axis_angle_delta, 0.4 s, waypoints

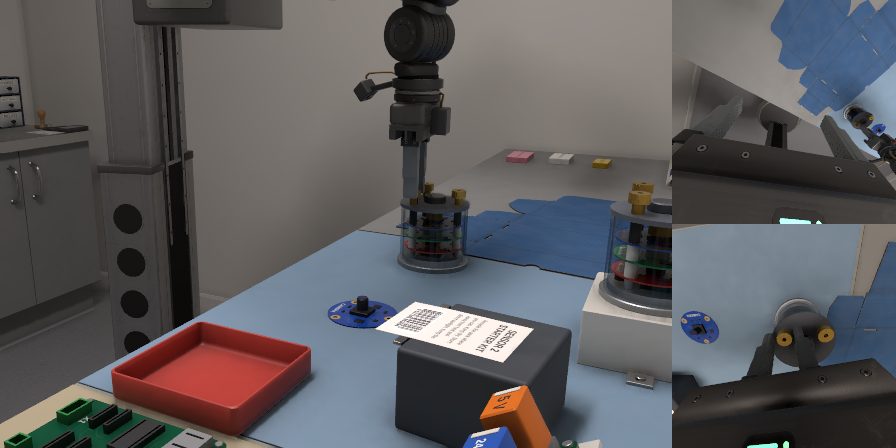R 461 -354 938, 0 0 -100, 18 98 0, 28. L 626 91 1248, 0 0 -100, 0 -100 0, 110. Base. Camera 515 -1281 1130, -17 95 -26, 98 18 1

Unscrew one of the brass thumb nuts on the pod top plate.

right position: 0.0 0.0 -0.2; gripper: 0.9
base: 0.0 0.0 0.0
